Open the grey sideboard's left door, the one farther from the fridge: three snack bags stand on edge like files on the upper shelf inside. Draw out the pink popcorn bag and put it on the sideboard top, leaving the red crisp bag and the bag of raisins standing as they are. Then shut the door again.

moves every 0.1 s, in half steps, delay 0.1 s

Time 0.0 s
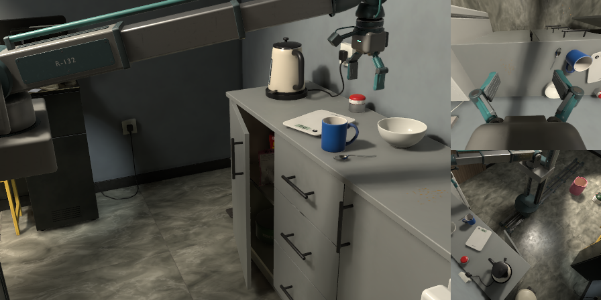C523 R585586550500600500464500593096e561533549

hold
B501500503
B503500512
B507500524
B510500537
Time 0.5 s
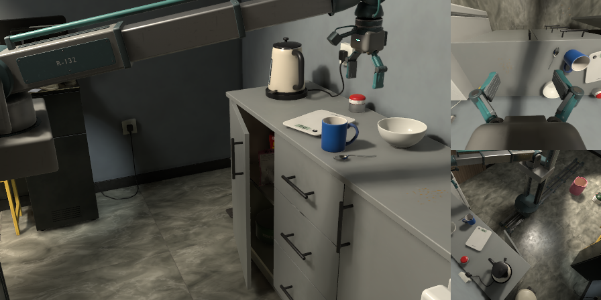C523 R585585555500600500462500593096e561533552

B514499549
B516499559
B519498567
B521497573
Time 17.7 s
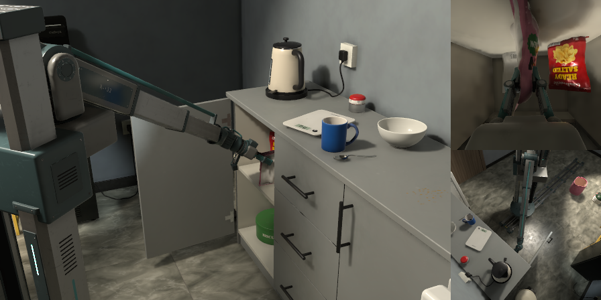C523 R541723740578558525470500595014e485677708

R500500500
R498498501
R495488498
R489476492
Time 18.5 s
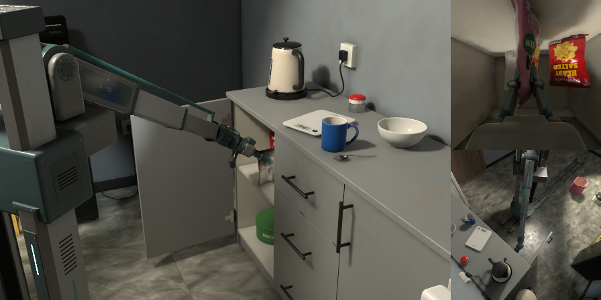C523 R538719738578558523471500596011e482673706

R470492478
R484496488503496496500
hold
hold
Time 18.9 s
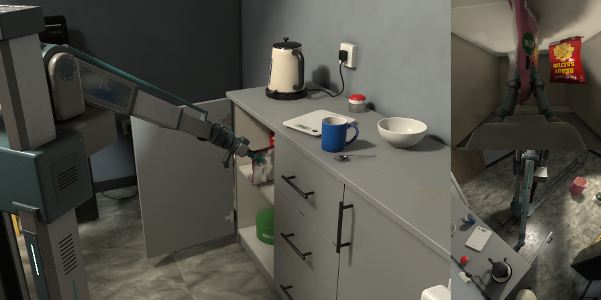C523 R532717734578558523471501596011e476671702

hold
hold
R500500500505496497500
hold
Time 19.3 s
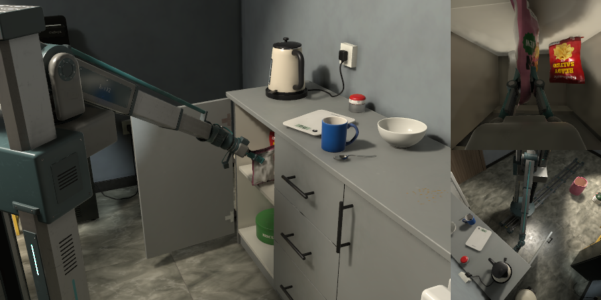C523 R532717733578558523471501596011e476672702

hold
hold
hold
hold
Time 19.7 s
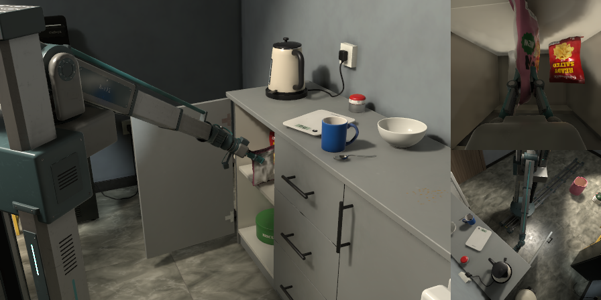C523 R532717733578557524471501596012e476672702

hold
hold
hold
hold
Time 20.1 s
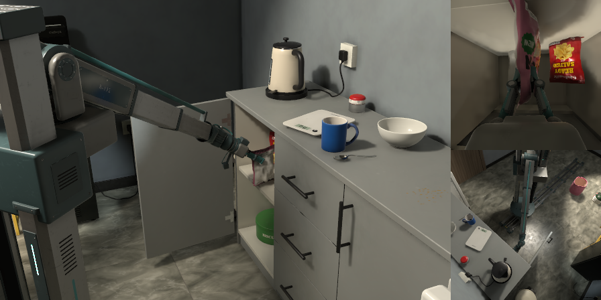C523 R531717734578558525470500595012e476672701

hold
hold
R502498499503504496500
R501498502503502496500
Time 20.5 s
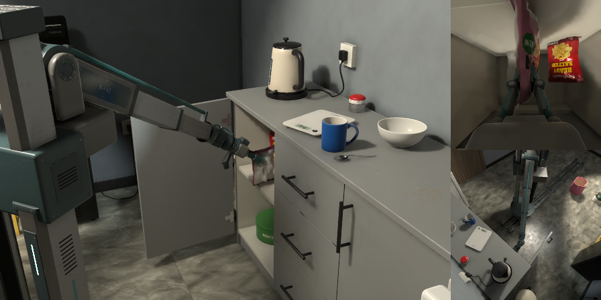C523 R532717733578558525469500595012e476672701

hold
R499500503508492498500
R499500503509490500500
hold
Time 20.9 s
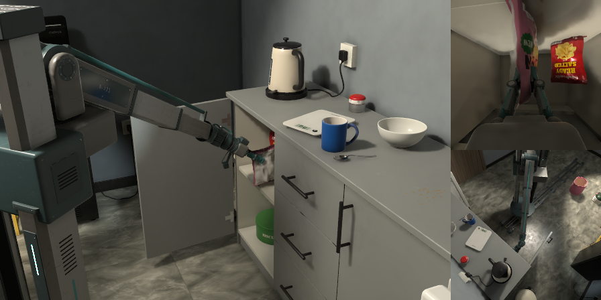C523 R532717733580557521473502596012e475672703

R500498500508490502500
hold
hold
hold
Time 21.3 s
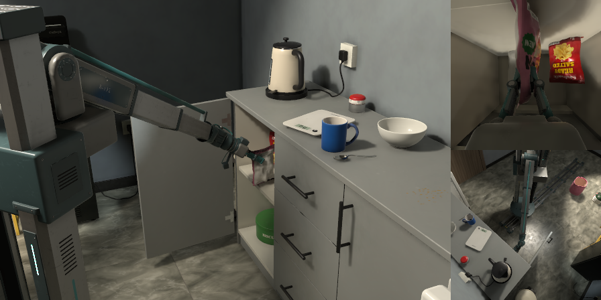C523 R532717733578558524471500596012e476672702

hold
R501498502507498496500
R499498498
R483498489
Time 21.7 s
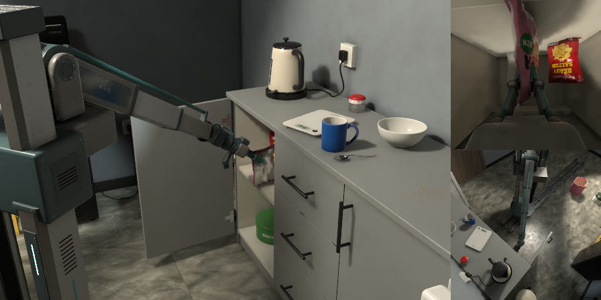C523 R532717733577559525469500595012e476671701

R462496473
R435492452506498494500
R412490436
R396488423
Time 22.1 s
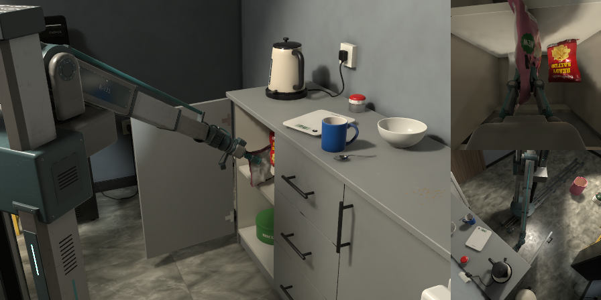C523 R527717730577558526468499595011e472671697

R388486420503500494500
R388474418504500495500
R393458422504498495500
R406434429
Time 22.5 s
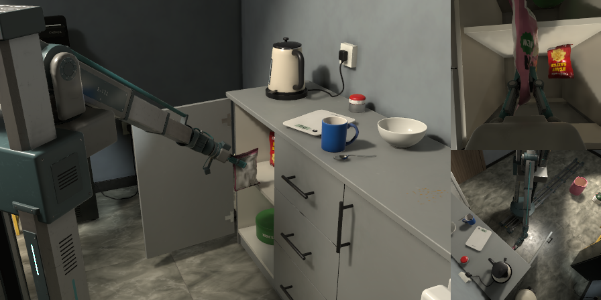C523 R510715718578557527467499595010e456668684

R421410436503498496500
R444386453504498498500
R465370465504498498500
R483360477
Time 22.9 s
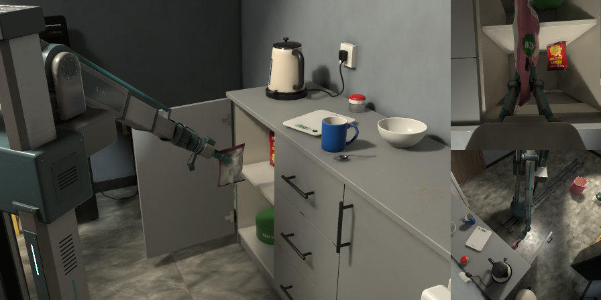C523 R496703707577556529466499594010e443656672

R494356485503498496500
R501354490
R504354491
R505354493
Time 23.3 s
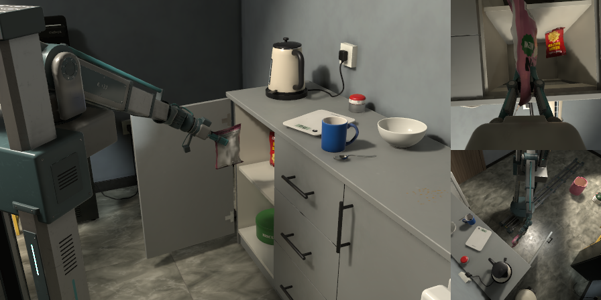C523 R494680704576556532463497593011e441636667

R504354491501500497500
R502354492
R504354491
R506354494499500498500
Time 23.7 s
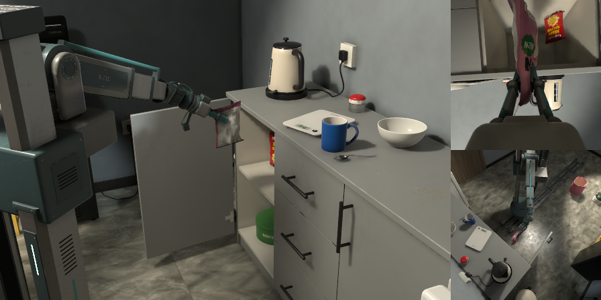C523 R495657703576556533462497593012e441616664

R512356498499498498500
R529360502
R550370507501494497500
R578390517
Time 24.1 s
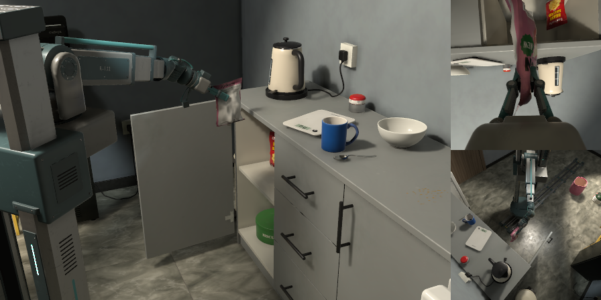C523 R496634702577556532463498593012e442597663

R601414526
R620446535501496497500
R630472538502496499500
R634494540
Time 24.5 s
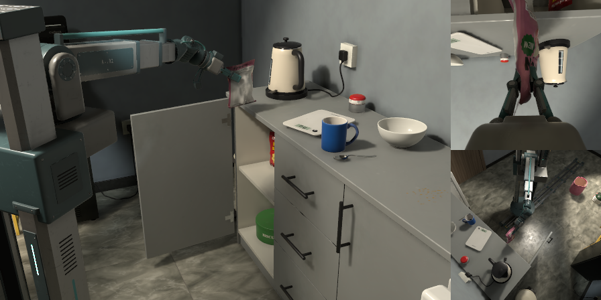C523 R510619706576555533461498592011e454584666

R637506541502496499500
R635514542
R632522541
R616538537
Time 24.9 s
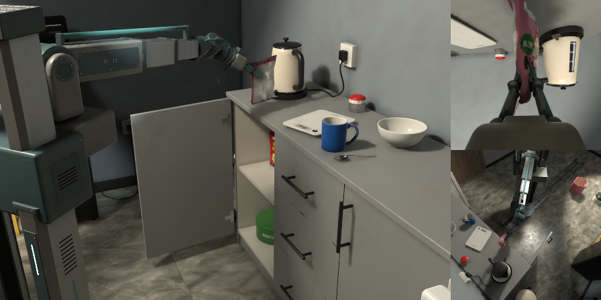C523 R534619713576555535460498591009e479585674

R596556529
R563564520
R538562511
R517542506
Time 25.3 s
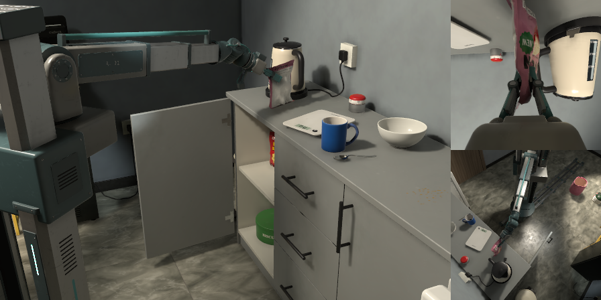C523 R548626717576555535460498591008e489591678

hold
hold
R500502500498500501500
R500502500496500502500
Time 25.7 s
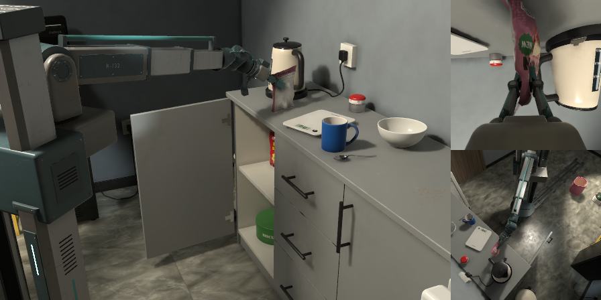C523 R551631718576555535459498591008e491596679

hold
R500502500496500502500
hold
R500500500
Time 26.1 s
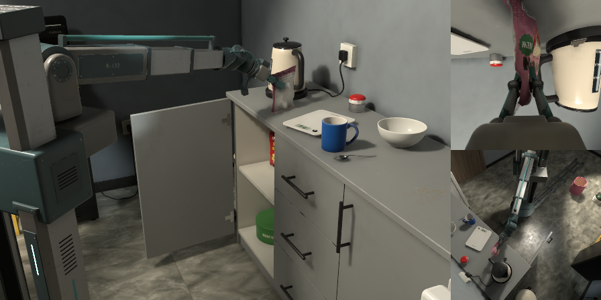C523 R551631718576556534459499591008e492595680

hold
hold
hold
hold
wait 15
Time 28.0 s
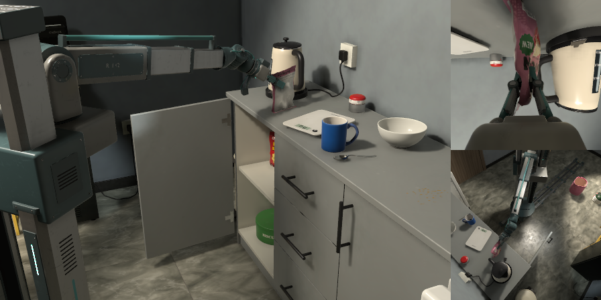C523 R551631718575556534459499591008e492595680

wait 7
R500500500498500501540
R500500500498500501540
R500500500498500501540
R500502500500500500540
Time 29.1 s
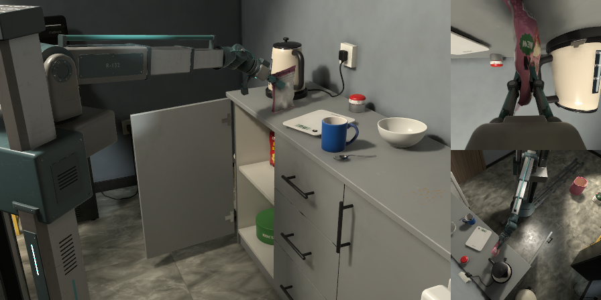C523 R551631718575557534459500591014e492595680

R500502500500500500538
hold
hold
hold
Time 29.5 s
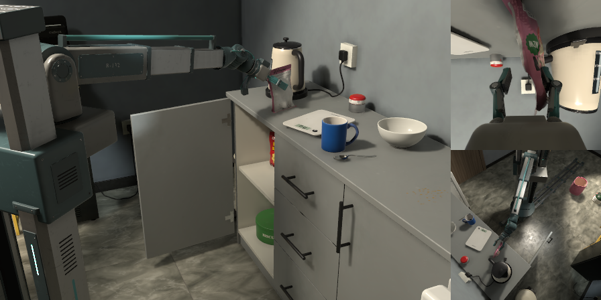C523 R550631718575557534459500591056e492595680

R491498496
R470496487
R440494474
R410492461
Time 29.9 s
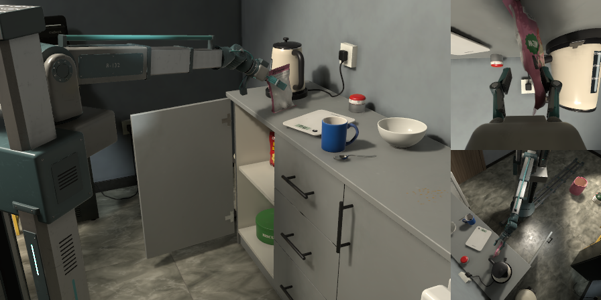C523 R548631717575557534459500591056e491595680

R389492452
R376492449
R370494455501504502500
R364498468500506504500
